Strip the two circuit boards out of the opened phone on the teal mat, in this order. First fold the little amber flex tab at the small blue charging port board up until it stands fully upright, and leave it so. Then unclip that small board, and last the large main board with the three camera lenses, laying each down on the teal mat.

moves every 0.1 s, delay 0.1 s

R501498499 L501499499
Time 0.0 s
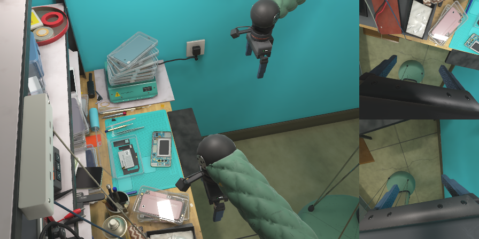C552 R568725496500600500477500597110e656679585 L523724365500600500477500597110e601664265

R495501497501497499500
R485505493502491499500
R475507490503487498500e465519484
R470509487503486498500e462528476
R467510485503486498500e459527474 L502498499
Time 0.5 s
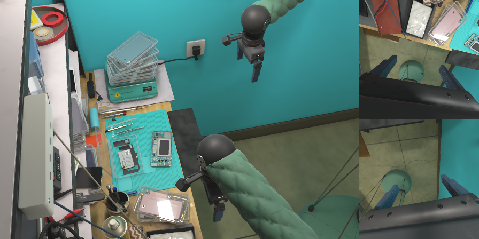C552 R556729491503600505459497591110e644685580 L523725365500600500477500597110e600664265

R465511485504485497500e457523474
R463513484504484497500e456523470 L502498499
R461513483504483498500e457522468
R461514484504483498460
R460515483504483497460
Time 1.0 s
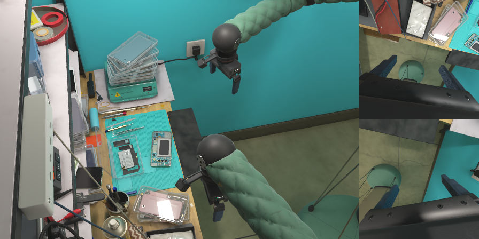C552 R536737483506599513435494576110e622695565 L523724365500600500477500597110e601664265

R461515483503483497460
R461516484504483498467
R461517484504483498500
R462518484504483498500
R463519484504483498500
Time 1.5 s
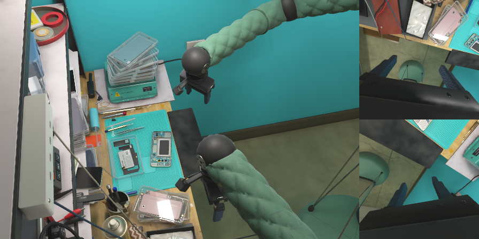C552 R514747474507597523414494550064e602700549 L523724365500600500477500597110e600664265

R463520484504483498500
R463521485503483497500
R464524486503482497500
R467526487504483498500
R471529488504483498500
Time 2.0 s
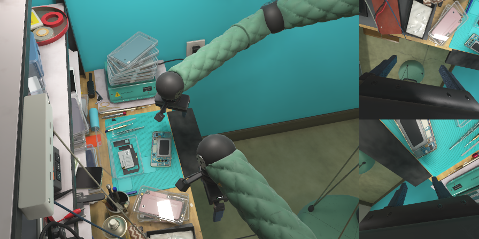C552 R493760466504595531402498519064e587700532 L523724365500600500477500597110e600664265

R476529490503483498500
R485523494502488499500
R494515497502493500500
R499507499
hold
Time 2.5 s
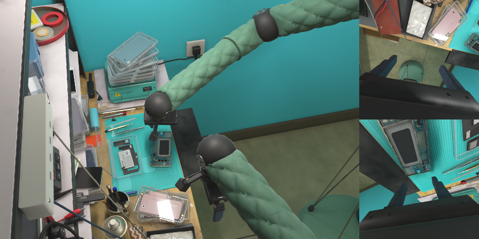C552 R485771463500593536400500500064e582701524 L523724365500600500477500597110e600664265

hold
hold
hold
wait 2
R503497500
hold
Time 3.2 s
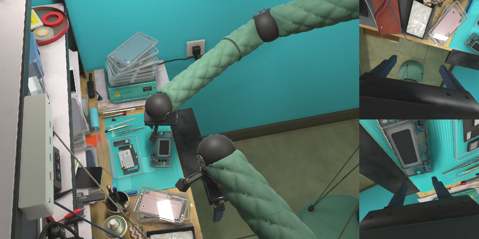C552 R486771463500593536400500500064e582701525 L523724365500600500477500597110e600664265

hold
hold
R502502497500500500460
R503506495500501500500
R504509494500502501500
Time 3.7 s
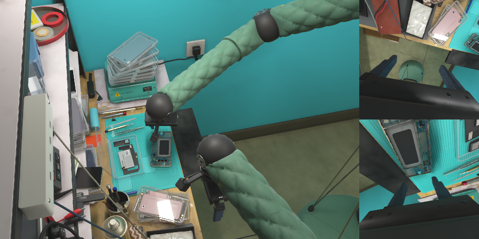C552 R486773462500593536400500501043e582702524 L523724365500600500477500597110e600664265

R504510494500503501500
R504508495500502501500
R503504496500502501500
R502503498
R502504499
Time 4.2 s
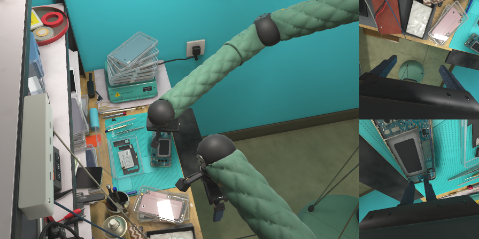C552 R487777460500593536400499505024e583704522 L523724365500600500477500597110e600664265

R502504500
R501504500
hold
R501502499
hold
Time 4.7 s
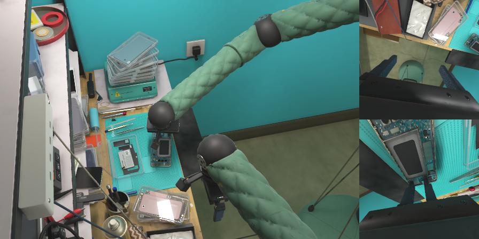C552 R487779460500593536400498505024e583705521 L523724365500600500477500597110e600664265

hold
R501502499500495500500
R500502498499491500500
R500502498499493502500
R501501497499497504500
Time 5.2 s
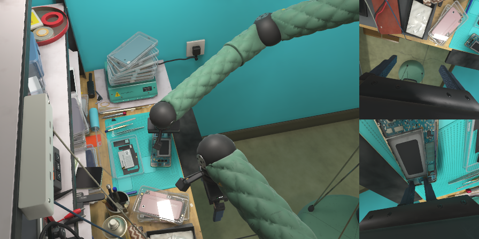C552 R487779460496593536400497497024e584704523 L523724366500600500477500597110e600664265

R501501497499498504500
R501501497498498503500
R501501497493497502500
R501502498486496501500
R501502499484496501500
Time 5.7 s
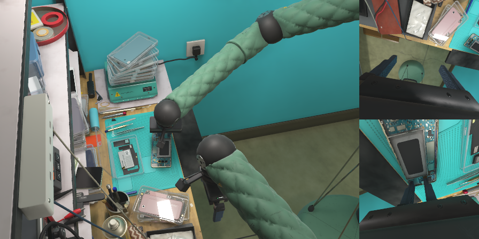C552 R487779459490597522401492493024e587704527 L523724365500600500477500597110e600664265

R501501500484495502500
R501501499490493502500
R501501498497492502500
R501501496503492503500
R501500496506493503500 L501499499
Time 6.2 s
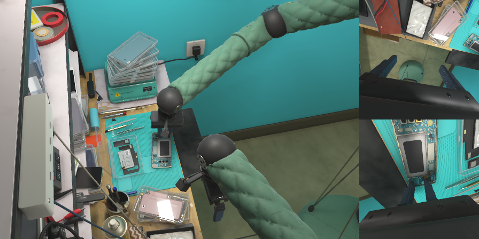C552 R487779459486598512402488483025e591703533 L523724365500600500477500597110e600664265

R501500497506496503500
R501499498505500502500
R501497501505506499500
R501495504506512495500
R499493505506514492500
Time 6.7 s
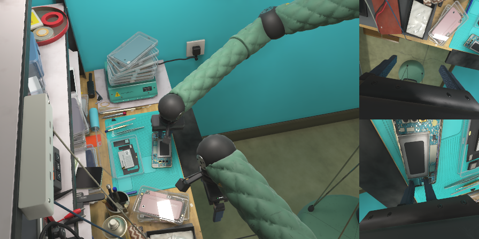C552 R487778459489597524401492487024e588704529 L523724365500600500477500597110e601664265

R497492504506513492512
R491494500508508495500
R486496498510502498500
R488497496
R493497498
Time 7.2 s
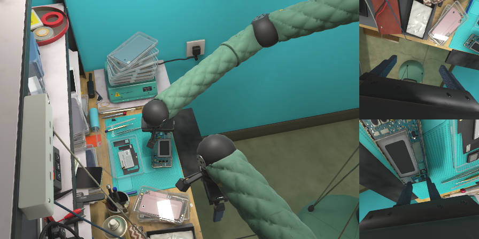C552 R481777460500593537400501499036e580703518 L523725365500600500477500597110e600664265

R497498499501500501500
L502498500
hold
hold
R501498499500500500476
hold
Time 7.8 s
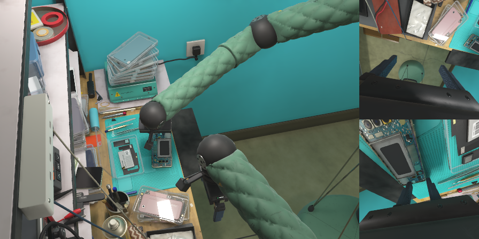C552 R480777459500593537400500499036e579703517 L523724365500600500477500597110e601664265

hold
hold
hold
R501500499500498500500
R500502499500497500500
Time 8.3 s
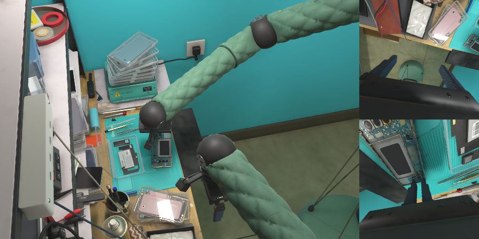C552 R480777459499593537400500498012e579703517 L523724365500600500477500597110e600664265

R500502499500498500500
R501502499
R501502499
R501503500
R501501500
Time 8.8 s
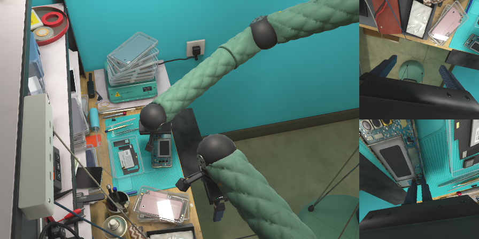C552 R480778459499593537400500496012e579703516 L523724365500600500477500597110e600664265

hold
hold
R501501500500500500496
hold
hold
R501501500500500500497
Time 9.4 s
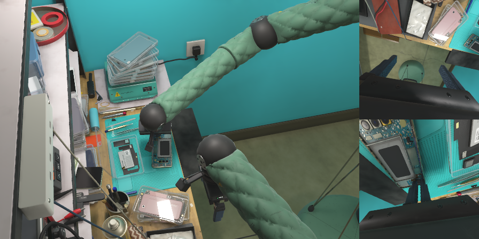C552 R480779459499593537400500496008e579703516 L523724365500600500477500597110e600664265

hold
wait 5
R500500500
R500498500
R501496500
R501494500
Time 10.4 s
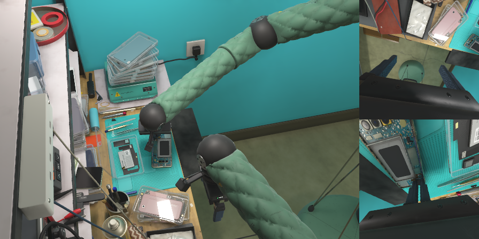C552 R480778459499593537400500496007e579703516 L523725365500600500477500597110e600664265

R501492500
R501488502
R502489502
R502494501
R501498499
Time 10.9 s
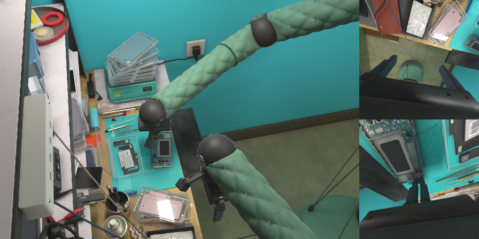C552 R480775460499593537400500496007e579702518 L523724365500600500477500597110e601664265

hold
hold
hold
R501497508
R501497518500501500500
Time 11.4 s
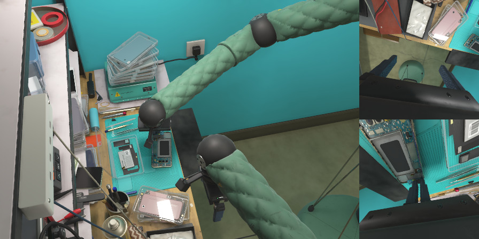C552 R479775463499593537400500496007e579701519 L523724365500600500477500597110e600664265

R500500525500502500500
R500504527500503500500
R500507518
R501508506500501501500
R501505501
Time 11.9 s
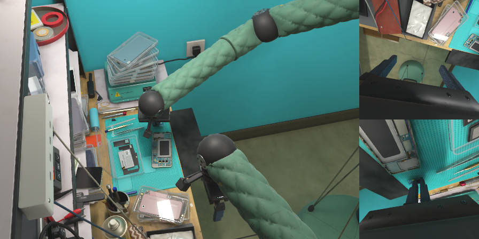C552 R479778472500593537400500499007e581701523 L523724365500600500477500597110e601664265

R501502500
hold
R502500499
hold
hold
hold
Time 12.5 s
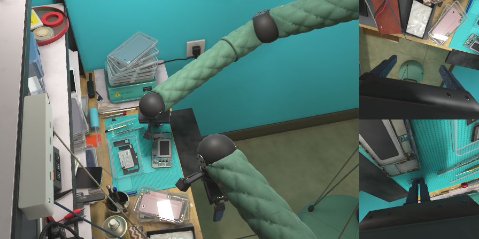C552 R479779472500593537400500500007e581701523 L523724365500600500477500597110e600664265

hold
R501499500500500500509
hold
hold
R501498499
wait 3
R502497500
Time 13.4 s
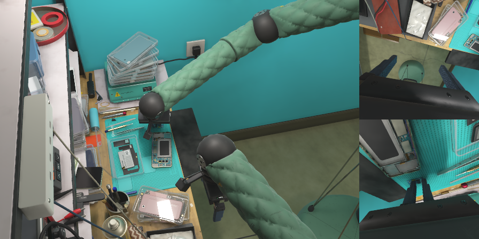C552 R479779472500593537400500500016e581701523 L523724365500600500477500597110e601664265

R502494500
R501489500
R501487499500501500500
R501487499
R501489498498505500540
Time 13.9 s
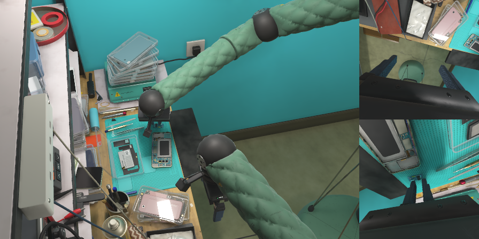C552 R479775471500593537400500500016e581700524 L523724365500600500477500597110e601664265

R501491495494510500540
R501493491492514501540
R501495488491516502540
R501496487491516502540
R501496487492516503537
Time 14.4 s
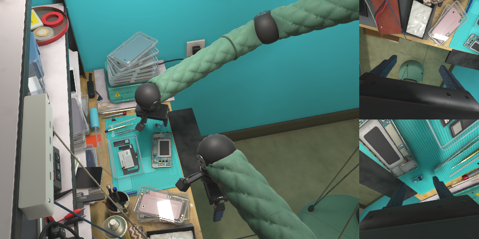C552 R479772467506597522403500526090e583703523 L523724365500600500477500597110e601664265

R501497487492516503500
R501498487491516504500e500507491
R500498487492515504500e502507492
R501498487493515505500
R501499486492516505500
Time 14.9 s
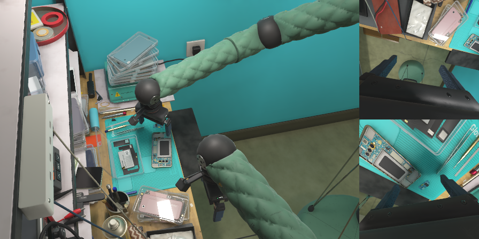C552 R479772460503600506415499553106e587708522 L523724365500600500477500597110e601664265

R501499486492516506500
R501500487493516506500
R501500487494516507500
R501500487494516507500
R501500487494516507500
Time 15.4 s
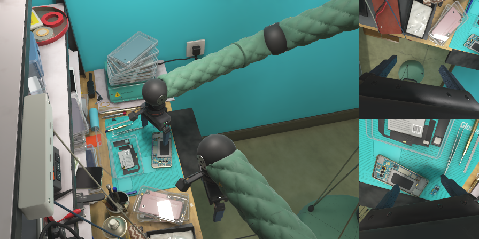C552 R479773452490599493438500578106e594715521 L523724365500600500477500597110e601664265

R501500486495515508500
R501500486496516509500
R501500487496516508500
R501501487496516508500
R501501486497515509500
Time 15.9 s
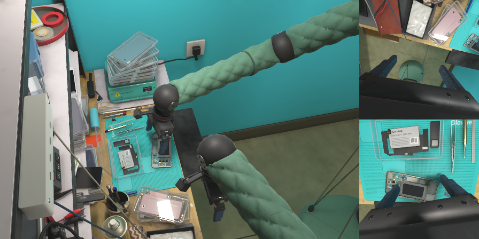C552 R479774446474596490462499592106e602723517 L523724365500600500477500597110e600664265

R501501487498515509500
R501500488498516509500
R501501489498516510500
R501500492499513509500
R502500494500510506500
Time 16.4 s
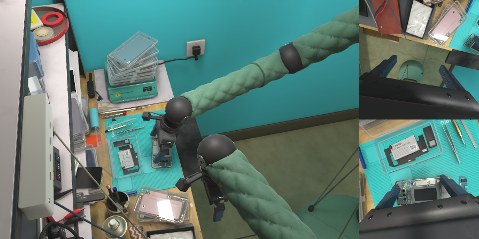C552 R479775440456590496489499599106e610730511 L523724365500600500477500597110e600664265

R500499497500507504500
R501499498
hold
hold
hold
R501501500
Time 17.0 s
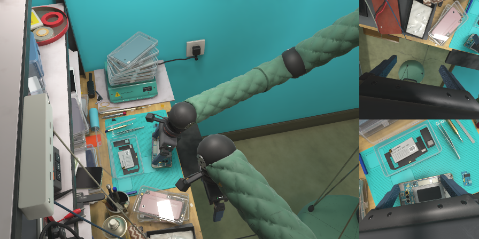C552 R479775439453588499496499600106e611732509 L523724365500600500477500597110e600664265

R501505500501501500500
R501506500
R501505500
R501505500
R501505499
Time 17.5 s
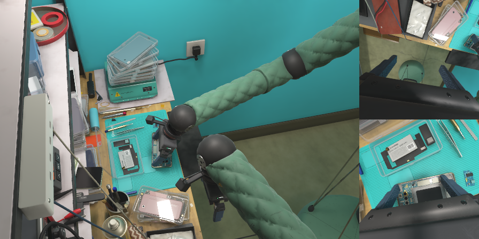C552 R479779439453588500497498600106e611733508 L523724365500600500477500597110e600664265

R501505500
hold
hold
R501505500500500500494
hold
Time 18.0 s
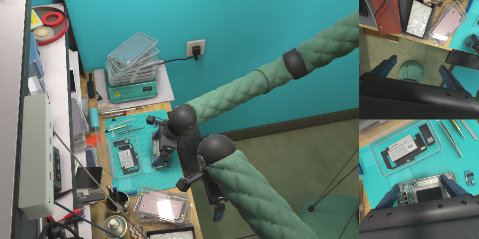C552 R479779439452588500496498600106e612733508 L523724365500600500477500597110e600664266

hold
R502505499500500499494
hold
R502505499500500499494
R501503499
R501501499
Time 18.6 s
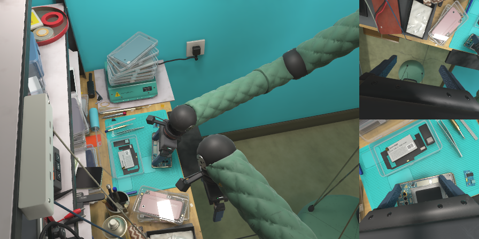C552 R479779440453588500497498600098e611733508 L523724365500600500477500597110e600664266

R501499499501500500500
R502498499
R502495499
R501493499
R501490500
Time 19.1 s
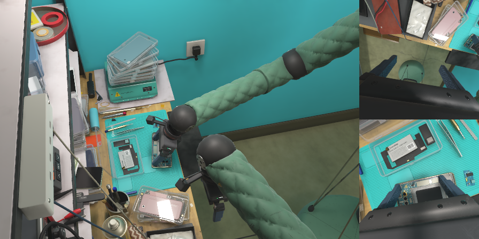C552 R479778439453588500497498600098e611733508 L523724365500600500477500597110e600664265

R502489500
R501491500
hold
R501498499
hold
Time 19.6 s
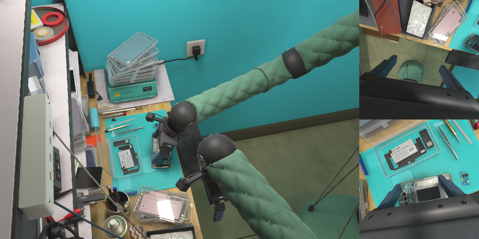C552 R479775439453588501497498600098e611732509 L523724365500600500477500597110e600664265

hold
hold
R499493491500497500500
R495489482500494500500
R492490473500493500500
R490493467500493500500
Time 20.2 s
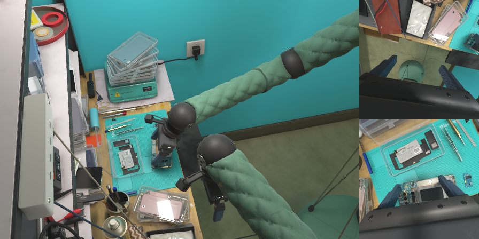C552 R477772434453588498491498600098e607731506 L523724365500600500477500597110e600664265

R492502468500493500500
R493511474500493500500
R497514485
R500510494
R501506499
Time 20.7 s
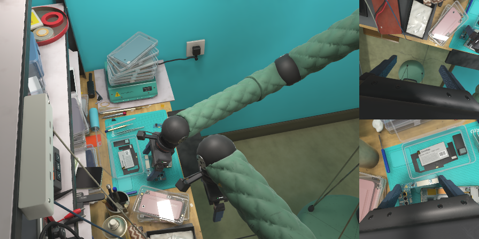C552 R473777421454588493481497598098e603731498 L523725365500600500477500597110e600664265

R501504500
R501502500
R501501500
hold
hold
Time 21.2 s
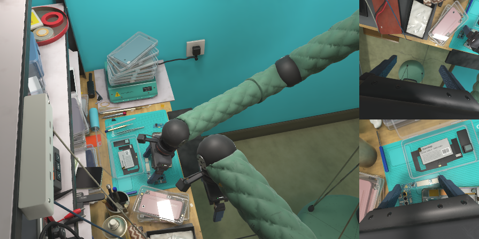C552 R473779421454588493481498598098e603732498 L523724365500600500477500597110e600664265

R501499500500500500511
Re494496497
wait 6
R501498500
R501497500
R501492500
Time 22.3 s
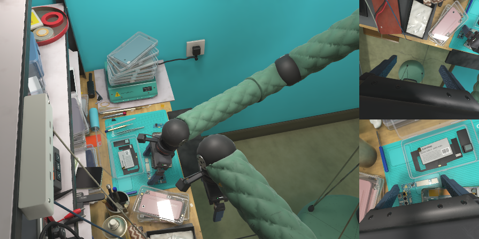C552 R473779421454588493481498598109e603731498 L523724365500600500477500597110e600664265

R501484500
R502476500
R504469500
R506465500
R508465501
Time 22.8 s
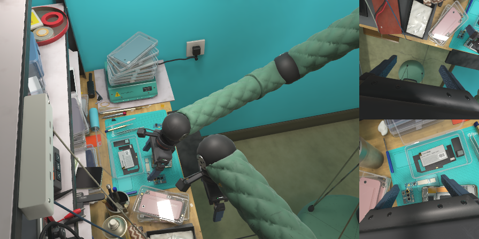C552 R474768421454588493481498598109e602729501 L523724365500600500477500597110e600664265

R510467502
R513469503
R513475502
R509483501
R505491501
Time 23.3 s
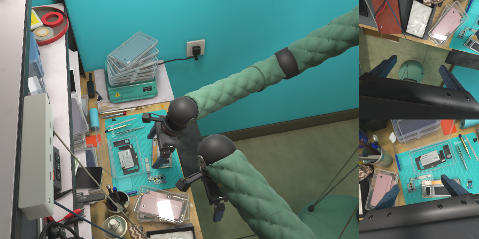C552 R480753423454588493481498598109e602728505 L523724365500600500477500597110e600664265

R503495500
hold
hold
R501499500
hold
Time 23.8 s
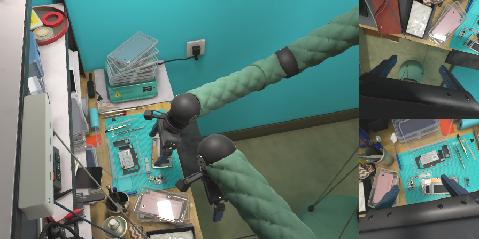C552 R481751423454588493481498598109e602728505 L523724365500600500477500597110e600664265

hold
hold
hold
hold
hold
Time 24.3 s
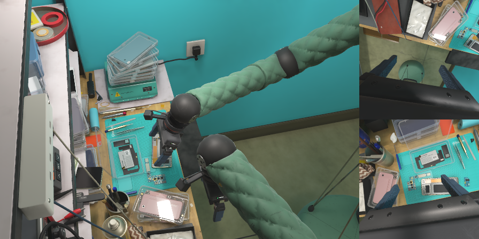C552 R481751423454588493481498598109e603728505 L523724365500600500477500597110e600664265

done
